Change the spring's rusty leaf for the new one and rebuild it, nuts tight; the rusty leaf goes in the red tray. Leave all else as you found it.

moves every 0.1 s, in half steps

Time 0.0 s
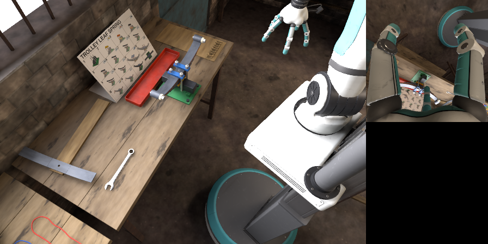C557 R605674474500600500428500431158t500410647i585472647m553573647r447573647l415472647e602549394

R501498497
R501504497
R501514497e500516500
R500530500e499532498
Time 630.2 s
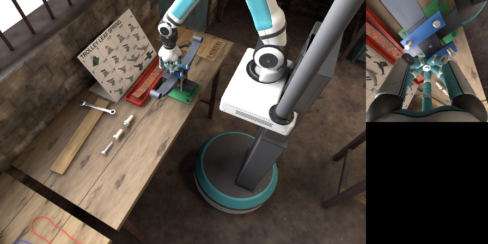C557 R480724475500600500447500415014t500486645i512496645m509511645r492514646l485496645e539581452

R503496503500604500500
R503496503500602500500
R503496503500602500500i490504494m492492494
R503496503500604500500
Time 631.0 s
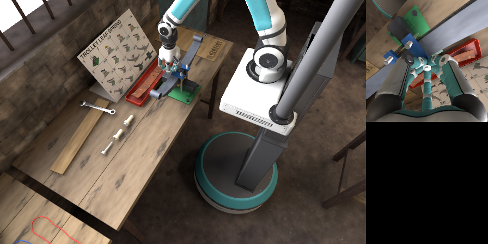C557 R480724474500600500416500553014t500486645i513496645m509511645r492514646l486495645e539581452

R504496505500604500500i489504493m491492493
R506496504500602500500
R506496504502602499500
R506496504502604499500
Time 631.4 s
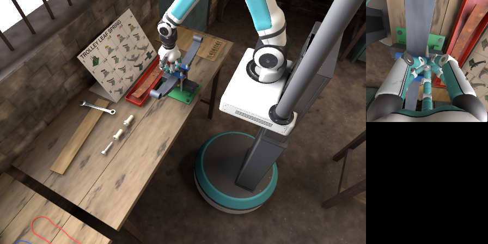C557 R480724475500600500478500598013t500486645i513495645m509511644r492513645l486495645e539581452

R505496502500604500500m491493494r505489493l510505494
R505496502501604502500
R505496502500602500500
R507496502500602500500
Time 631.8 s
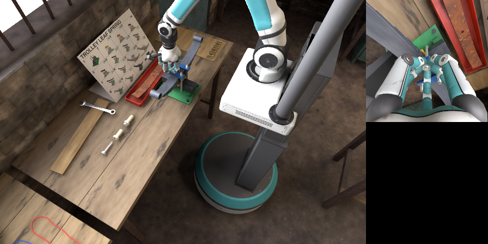C557 R480724475500600500554500584013t500485645i513495644m509511644r491513645l486495645e539581452

R507496502500604500500
R505496502500604500500r506489493l511506493
R505496502500602500500
R504496501500596500500
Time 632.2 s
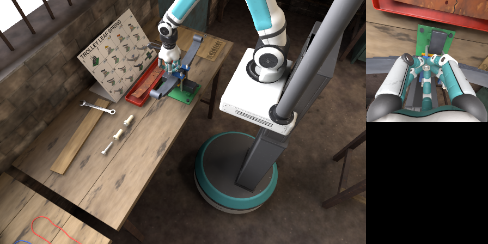C557 R480724475500600500598500522013t500485645i512495644m508511644r491513645l485495646e539581452

R504496501500586500500
R504496501500560500500
R504496501500526500500
hold
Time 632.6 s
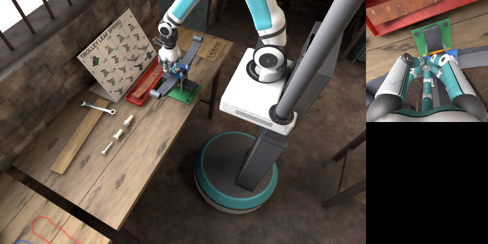C557 R480724475500600500599500486013t500486645i512495644m508511644r491513645l485495646e539581452

Rt500503498i495503496m495497497r504492495l507505495
Rt500504498i493504496m495496497l508505495
Rt500502499i497502498m497498498r502496498l504503498
R504496501500498500500t500501500i499500500m500499500r501500500l501500500
Rt500499500i501500500m500501500r500501500l499500500
R504498501500496500500m500501500
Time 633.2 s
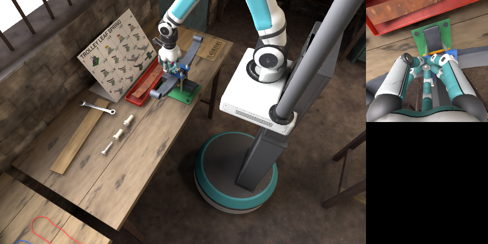C557 R480724475500600500599500487016t500484646i514495645m509511645r491514646l484494646e539581452

R503498501t500499499i501500499m500501499r499501499l499500499
R503498501500496500500t500499499i501500499m501501499l499500499
R503498501500470500500t500496500i503499500m502503500r498503500l497499500
R503498501500430500500t500497500l497499500
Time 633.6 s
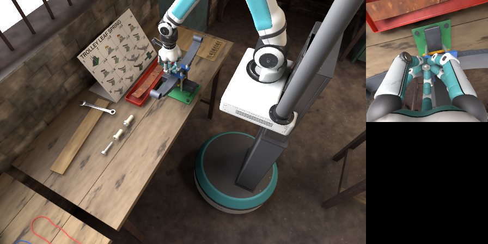C557 R480724475500600500600500498019t500482645i515495644m510513644r490515645l482493646e539581452

R503498501500404500500l498500500
R503498501500398500500t500499500i503499501m501502501r498501500l498500500
R503498501500398500500t500498501i504499501m502503501r498501500
R503498501500396500500m502503502r498501501l498500501
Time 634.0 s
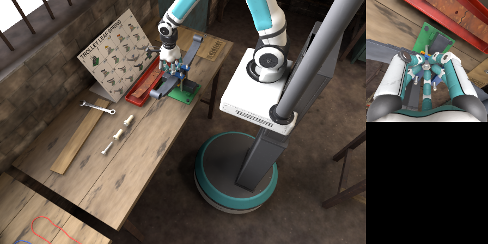C557 R480724475500600500574500567025t500479645i518493645m512516645r488517646l480493646e539581452

R502498499500396500500t500498501i503499501
R502498499500398500500t500498501i502500501m501502501r499501501
R503498501500398500500
R503500501500396500500
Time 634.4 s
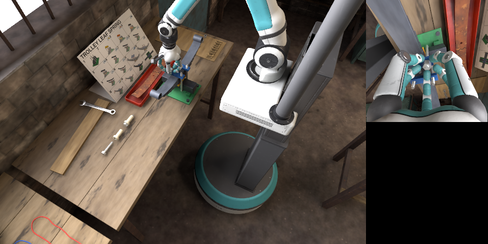C557 R480724475500600501505499600029t500477646i521493646m513518646r486518647l478493647e539581452

R503500501500396500500
R503498501500396500500
R503498501500396500500
R504498501500398500500
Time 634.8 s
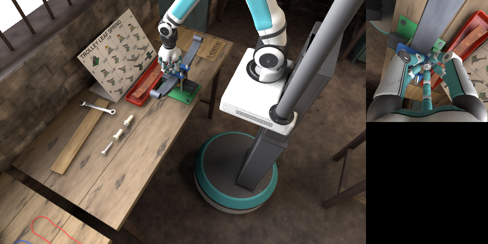C557 R480724475500600501432499573030t500477647i522493646m513519646r486518647l478493647e539581452

R504498501499398498500
R503498501499396498500
R503498501500396500500
R503498501500398500500
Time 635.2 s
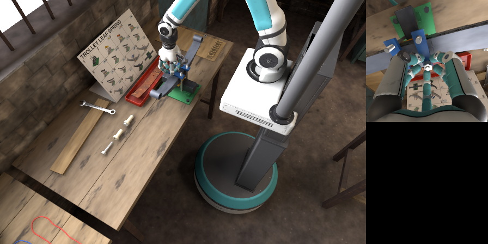C557 R480724475500600500400500503030t500477647i522493646m513519646r486518647l478493647e539581452

R503498501500398500500
R503498501500396500500
R503498501500396500500
R502498499500398500500
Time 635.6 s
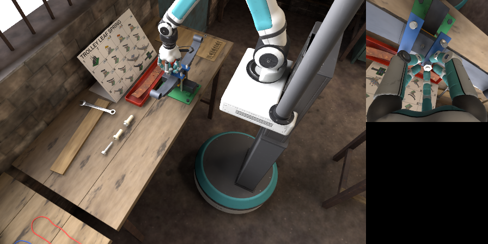C557 R480724475500600500427500432030t500477647i522493646m513519646r486518647l478493647e539581452

R502500499500398500500
R503500501500396500500
R503498501500396500500
R503498501500396500500
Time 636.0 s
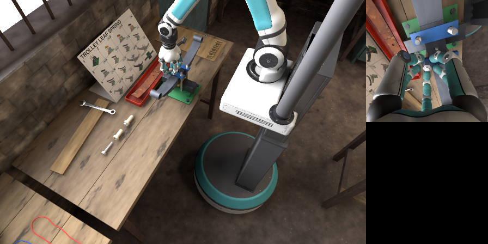C557 R480724475500600500497500400030t500477647i522493646m513519646r486518647l478493647e539581452

R504498501500400500500
R504498501500410500500
R503498501500428500500
R503498501500460500500
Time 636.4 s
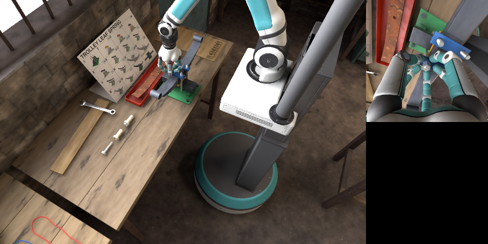C557 R480724475500600500560500420030t500477647i522493646m513519646r486518647l478493647e539581452

hold
hold
Rt500501500r501500500
R503498501498502501500t500504500i496501500m498497500r503497500l504501500
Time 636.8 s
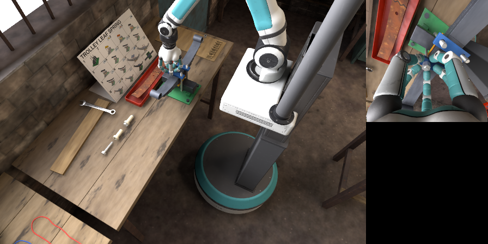C557 R480724475500600500564500423029t500477647i522493646m513519646r487518647l478493647e539581452

R503498501498504501500t500505500m497496500r503496500
R503498501500504500500t500505500i495501500r503496500l505502500
R503498501500504500500t500505500i495502500m497496500r503495500l505502500
R502498499500504500500t500501500i499500500m500499500r501499500l501501500
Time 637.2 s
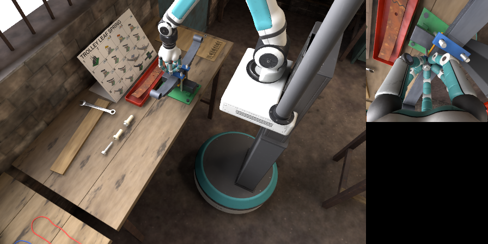C557 R480724475500600500562500421018t500484647i516495647m510514647r490514647l483494647e539581452

Rt500503498i496502497m497496497r503495497l505502497
R503500501501510502500t500505496i492503495m495492495r506492494l510503494
R503500501501546502500t500504497i494502496m496494496r504494495l508503495
R505498502500584500500t500505498i494502497m496495497r505492495l509503495
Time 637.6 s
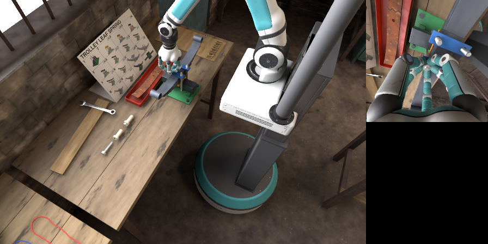C557 R480724475500600500541500409014t500485645i513495644m509511645r492513645l484495646e539581452

R503496503500600500500t500505498i494502497m495495497r504491495l509503495
R503496501500602500500t500506497i493503496m494494495r505490494l511503494
R503496501500602500500i491503495m493492494r506488493l512503493
R503496503500604500500t500506496i491504494r506487492l513504492
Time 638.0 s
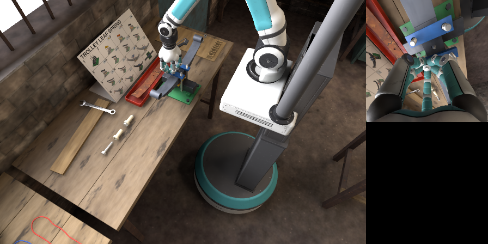C557 R480724475500600500465500406013t500486645i513496644m509511644r492513645l485495645e539581452

R503496503500604500500m493492494
R503496503500602500500l512504493
R503496503501602502500m492492494r505487492
R503496503501604502500
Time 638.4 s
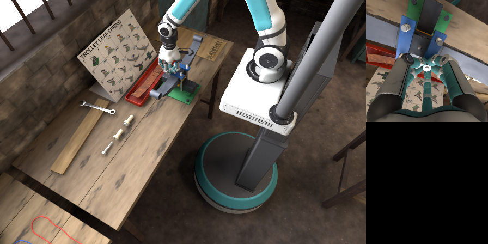C557 R480724474500600500409500459013t500486644i513496644m509511645r492513645l485495645e539581452

R503496503500604500500
R503496503500604500500
R503496503500602500500t500506497
R504496505500602500500r504487493
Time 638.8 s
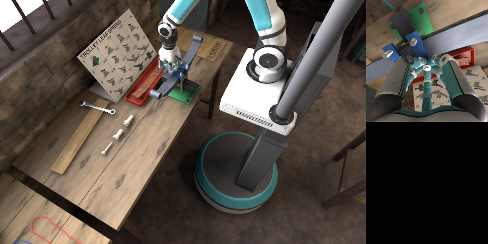C557 R480724474500600500407500536013t500486645i513496644m509511645r492513645l485495645e539581452

R504496505500604500500
R504496505501604502500
R506496504501604502500
R505496502500602500500
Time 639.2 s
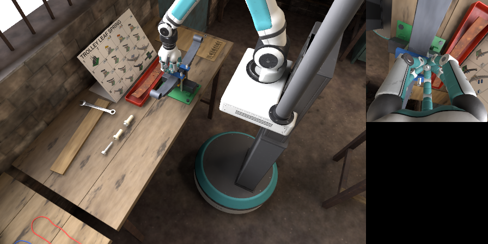C557 R480724475500600500460500592013t500485645i513495644m509511644r493512645l486495645e539581452

R505496502500602500500
R505494502500604500500
R505494502500604500500
R505496502500602500500i490505494m491494494r503488493
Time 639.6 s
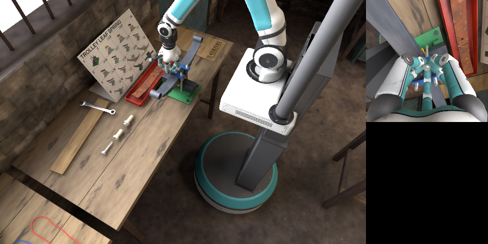C557 R480724475500600500536500593013t500485645i513495644m509510644r492512645l485494645e539581452

R505496502500602500500
R505494502500604500500
R505494502500604500500
R505494502501602502500
